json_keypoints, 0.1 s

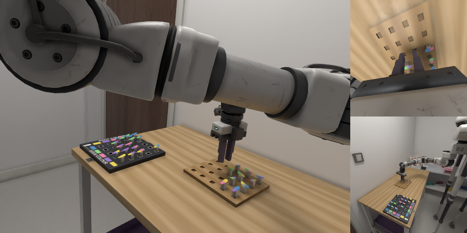R 736 107 72, 0 0 -100, 99 -16 0, 22. Base. Camera 163 -272 382, 64 72 -27, 76 -64 9
{"arm": {"points": [735.6, 107.4, 191.9, 715.0, 110.7, 71.9, 756.1, 104.1, 71.9]}, "base": [0.0, 0.0, 0.000]}

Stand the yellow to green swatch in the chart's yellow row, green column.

{"arm": {"points": [749.3, 91.7, 186.9, 729.3, 91.7, 66.8, 770.9, 90.2, 67.0]}, "base": [-0.1, -0.2, 0.000]}
